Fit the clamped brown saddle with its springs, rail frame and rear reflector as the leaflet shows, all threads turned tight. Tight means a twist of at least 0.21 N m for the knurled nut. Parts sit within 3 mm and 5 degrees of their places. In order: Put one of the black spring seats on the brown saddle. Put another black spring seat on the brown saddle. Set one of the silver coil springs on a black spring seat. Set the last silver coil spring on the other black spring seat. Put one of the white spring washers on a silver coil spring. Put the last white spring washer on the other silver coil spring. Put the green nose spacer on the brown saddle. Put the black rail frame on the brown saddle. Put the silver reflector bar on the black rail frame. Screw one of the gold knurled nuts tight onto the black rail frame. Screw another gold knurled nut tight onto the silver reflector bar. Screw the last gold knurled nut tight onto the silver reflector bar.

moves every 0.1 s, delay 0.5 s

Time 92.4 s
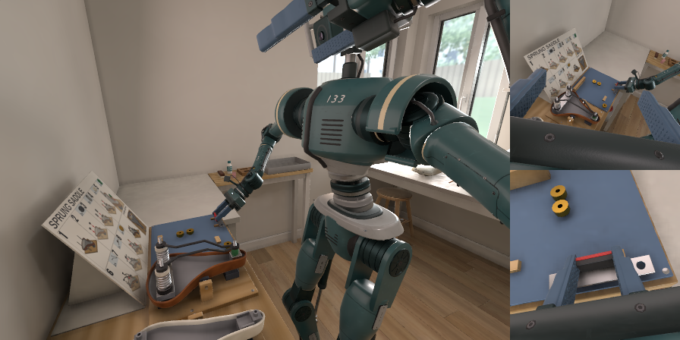C516 R457611472426560470463500593039e521538548 L512482341433533566571502571110e578533298

R493474451
R493476450
R493477449
R494478449
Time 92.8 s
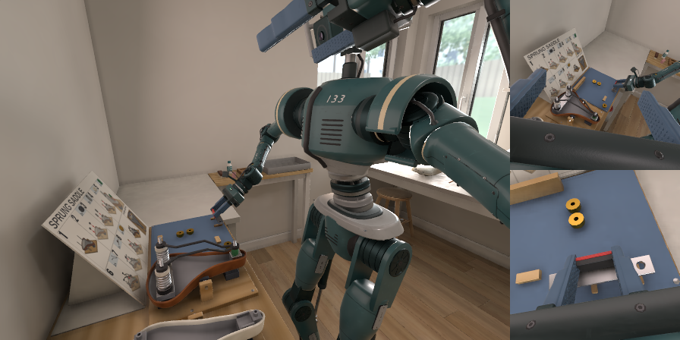C516 R457603466426561470463500593039e519538547 L512482341433533566571502571110e578533298

R493479449e482540446
R493481449
R493482448
R493482448
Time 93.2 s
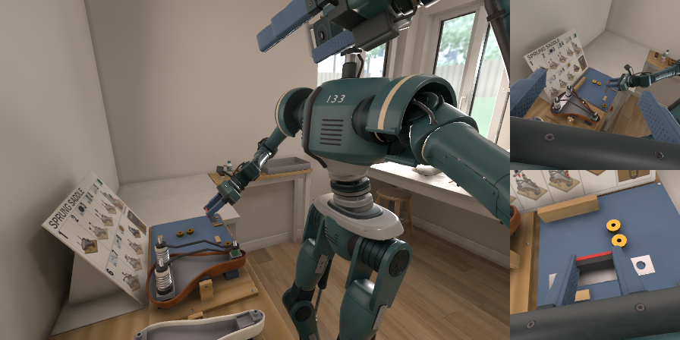C516 R454594448426560470463500593039e515554537 L512482341433533566571502571110e578533298

R493484447
R493486447
R493488447
R493490448e489499445
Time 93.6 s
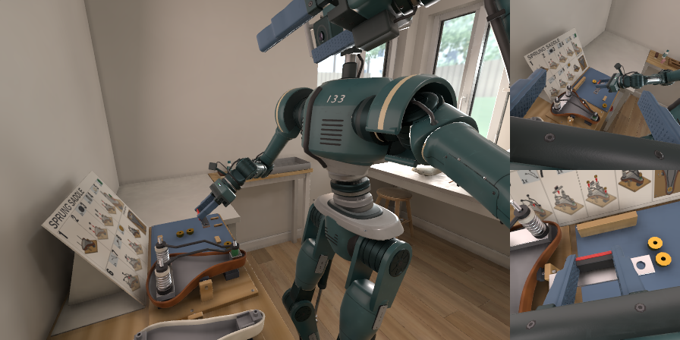C516 R452584424426560470462500593039e508571515 L512482341433533566571502571110e578533298

R494493454e494497453
R496496461
R497498473
R497500484
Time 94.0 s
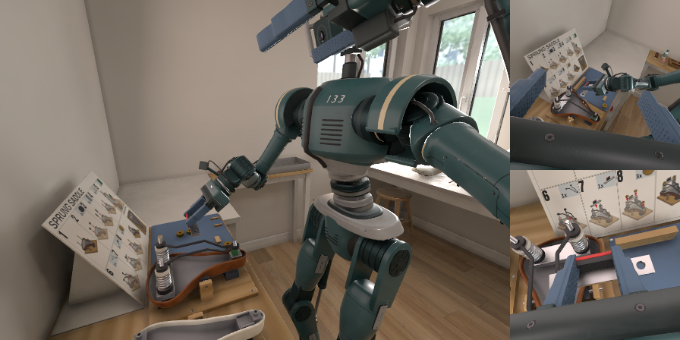C516 R449578402426560470463499593039e499576490 L512482341433533566571502571110e578533298

R498500492
R500500497
hold
R501500501500500499500
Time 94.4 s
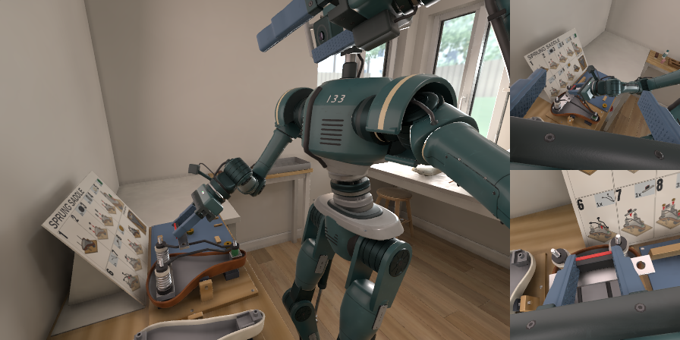C516 R448575384426560470463499593039e496575470 L512482341433533566571502571110e578533298

R500500501
hold
hold
hold
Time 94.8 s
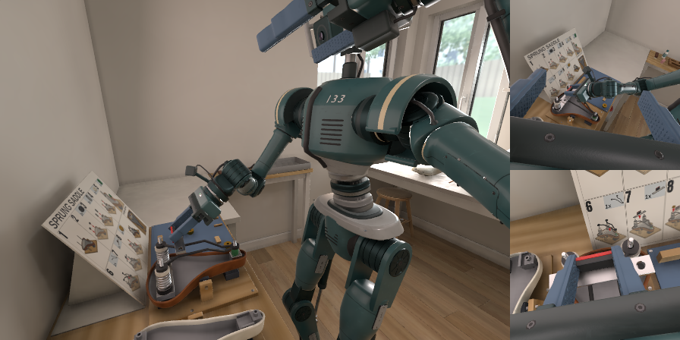C516 R447575381426560470463500593039e496574465 L512482341433533566571502571110e578533298

R495500498500500499500
R489501496501500498500
R480501493501500497500
R475501492502500496500
R479502492501500496500
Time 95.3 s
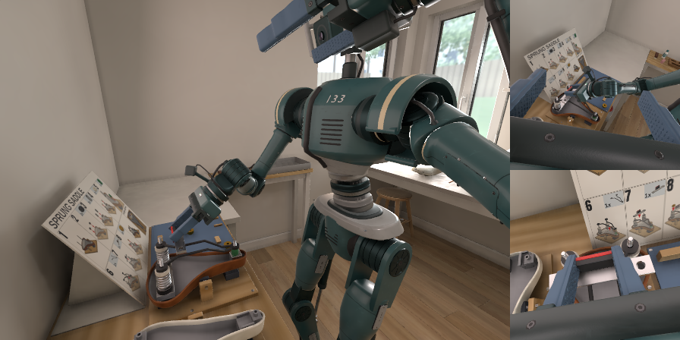C516 R447575381426560470462500593039e496574465 L512482341433533566571502571110e578533298

R487504495501500497500
R494506498
R498507500
R499509500
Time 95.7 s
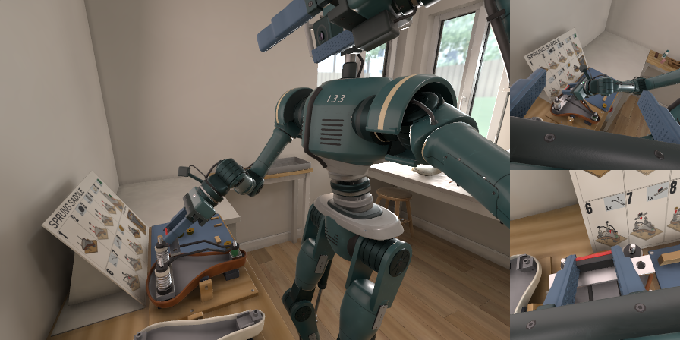C516 R443575379427562471463500593039e494572463 L512482341433533566571502571110e578533298

R498512500
R499513500
R499511500499500501500
R501506500498500505500
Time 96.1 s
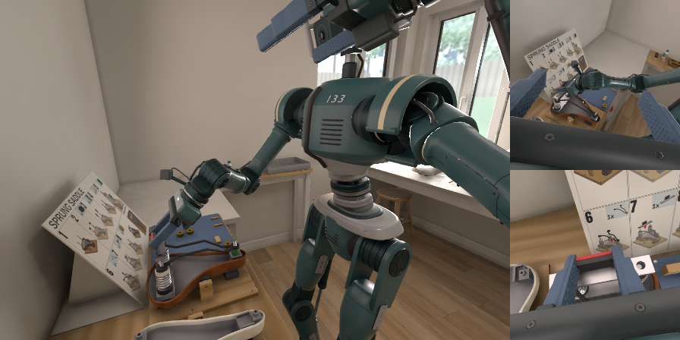C516 R436577377430566473463499593039e491569460 L512482341433533566571502571110e578533298

R502501501497500508510
R502500501498500506509
hold
hold
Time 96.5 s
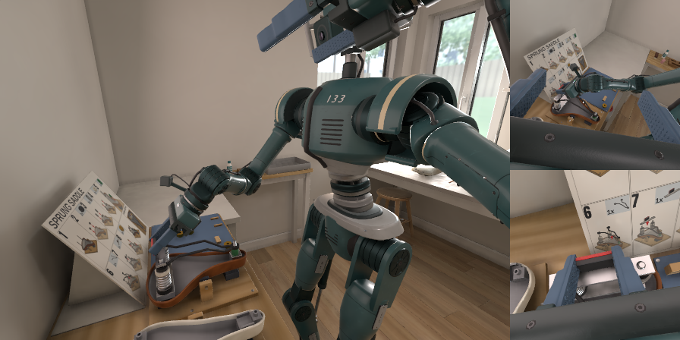C516 R436581377430566472462499593039e492570461 L512482341433533566571502571110e578533298

hold
hold
R504497502
R510494505500500499500
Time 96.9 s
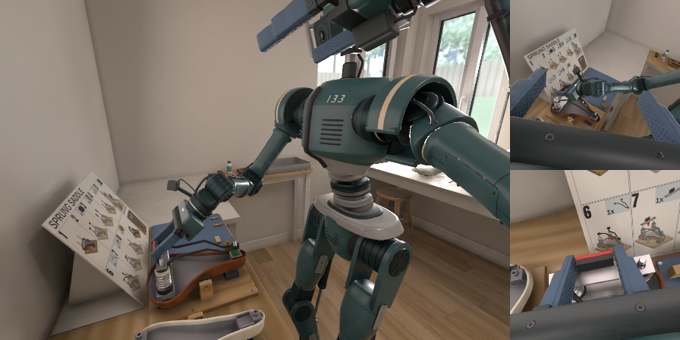C516 R437583377425560470462500593048e494572464 L512482341433533566571502571110e578533298

R521491513502498496500e505506508
R529491521503496492492e506507513
R534495530505494487500
R536502536507493484500
R533508539509492482500
R530512540509491481500
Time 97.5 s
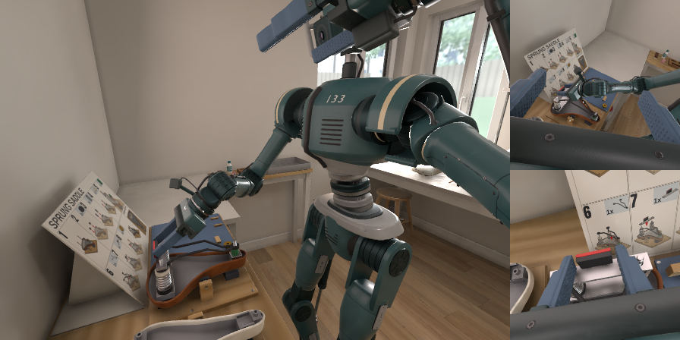C516 R438582378425559470462500593048e494572465 L512482341433533566571502571110e578533298

R527515539510491481500
R526517538510491482500
R524518537511491483500e493491530
R523520537512492483500e487484534
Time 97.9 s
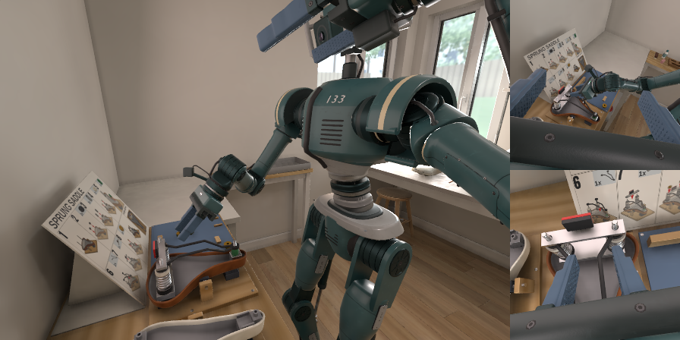C516 R449579388436570469457500590040e496575472 L512482341433532566571502571110e577533298

R521523537512492483500e485481533
R520526534512492483500e487482530
R516529528511491486500e488482524
R513530521510492488500e489483517
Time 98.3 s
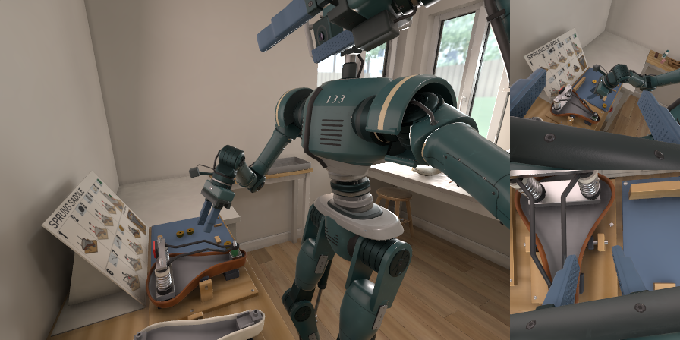C516 R462585406463589475444500583040e496575483 L512482341433533566571502571110e577533298

R508525513507493492500e491488509
R503517506504495495500e494493503
R501509502e497497501
hold
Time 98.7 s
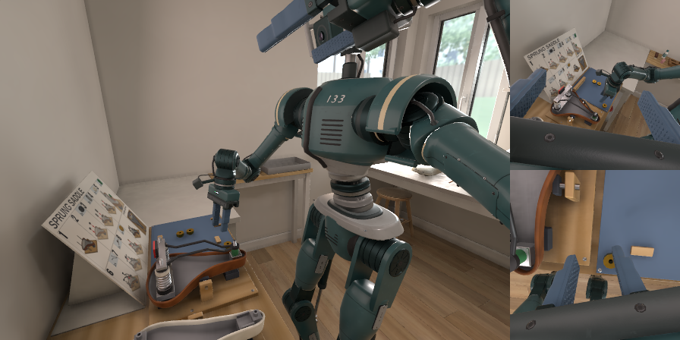C516 R471595422487599489435500576040e491568497 L512482341433533566571502571110e578534298

hold
hold
R500499500500501500500
R500499500500504500500
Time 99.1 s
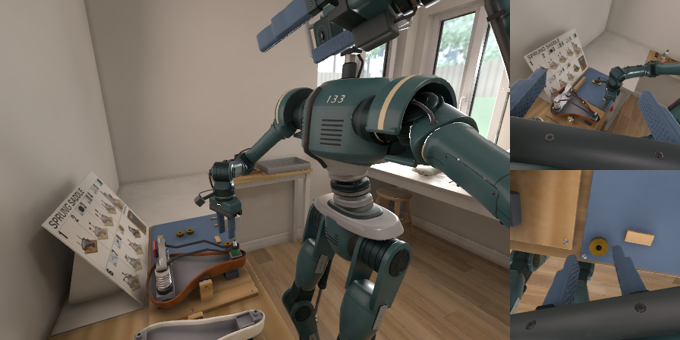C516 R475606428500600500427500569040e487563501 L512482341433533566571502571110e578533298

R500500501500508500500
R500503503500511500500
R500514503501510500500
R500524502501507500500
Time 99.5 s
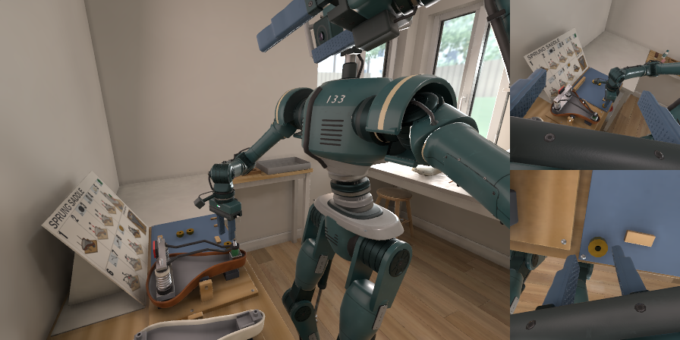C516 R475606428500600500427500568040e487563501 L512482341433533566571502571110e578533298

R500524501
R500517501
hold
R500503500
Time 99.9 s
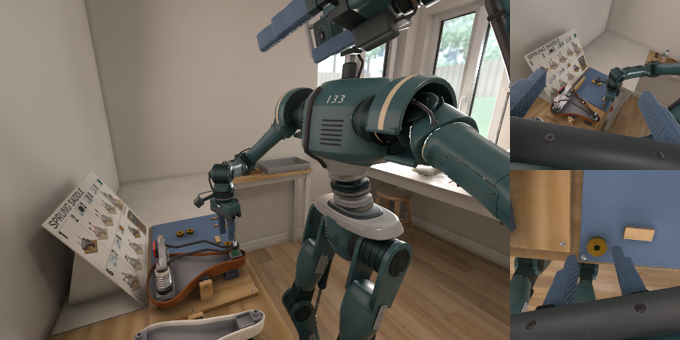C516 R475607429500600500436500576040e488564502 L512482341433533566571502571110e578533298

hold
R500500500500500500475
hold
hold
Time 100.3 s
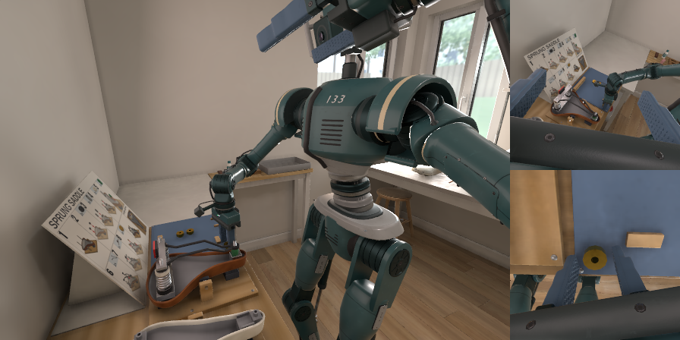C516 R475616429500600501439500579040e490566502 L512482341433533566571502571110e578533297

hold
hold
hold
hold
hold
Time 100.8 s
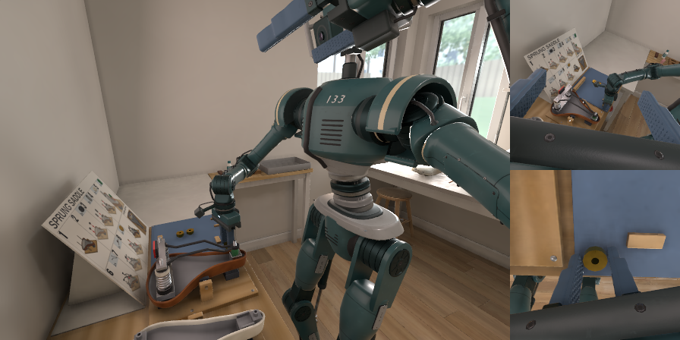C516 R475616429500600501439500579031e490566502 L512482341433533566571502571110e578533298

R500495499
R500488498
R502476492499496500500
R505468484499491500500
R508461474500485500500e476486476
R511458467500481500500e466475469
R513458461500479500500e462466463
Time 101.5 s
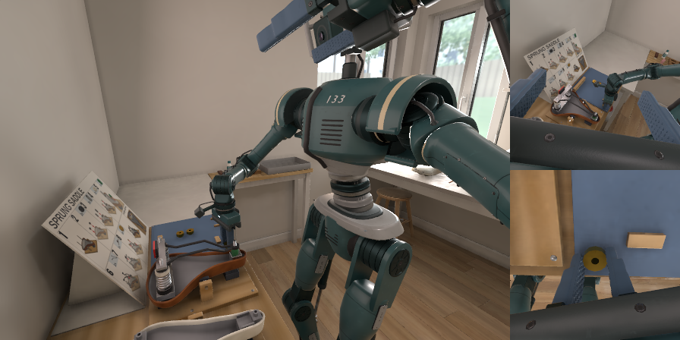C516 R475615429500600501439500579026e490566502 L512482341433533566571502571110e578533298

R514463460500479500500e465462460
R513471461500479500500e472463460
R512479465499480499500e480467465
R509488473499484499500e487475474
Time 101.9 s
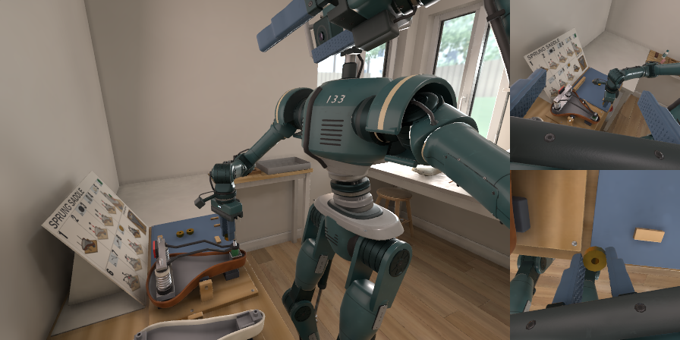C516 R477603423500600500430500571026e485563497 L512482341433533566571502571110e578533298

R506495483499488500500e493485483
R503499492e498495492
R501499498500498500500
hold
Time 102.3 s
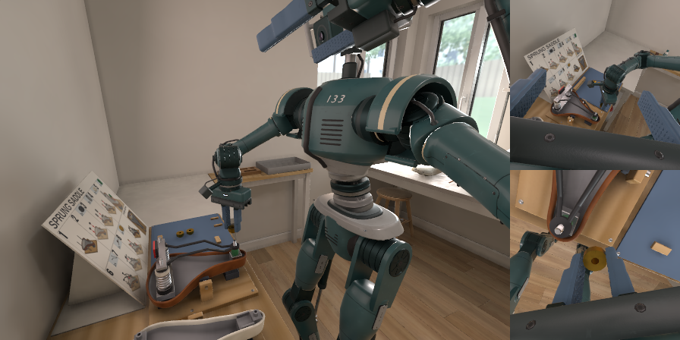C516 R482589409499600500414499550026e471548480 L512482341433533566571502571110e578533298

R500500500
R499501499
R498503497
R497505495
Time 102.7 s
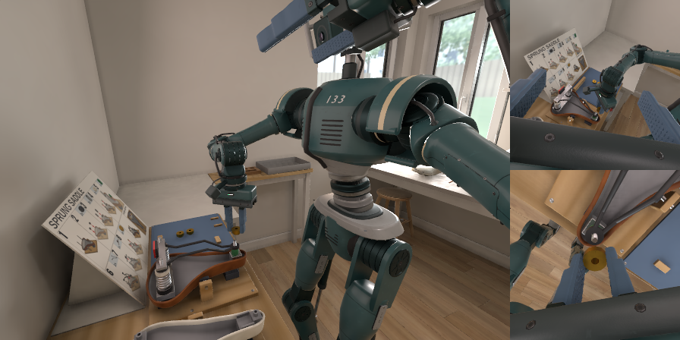C516 R485585400499600500405499531026e468541472 L512482341433533566571502571110e578533297

R496506494
R496507495
R498507497
R500506499
